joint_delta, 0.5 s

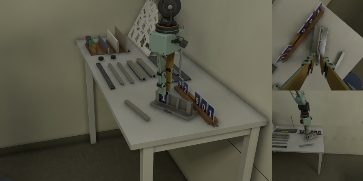R joints 15 55 91 0 34 -136, 860 -230 887, 0 0 -100, -86 -51 0, 20. Torso joints 228. Camera 360 -1390 1485, 28 86 -44, 95 -31 0

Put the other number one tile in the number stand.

R511494462500543525500
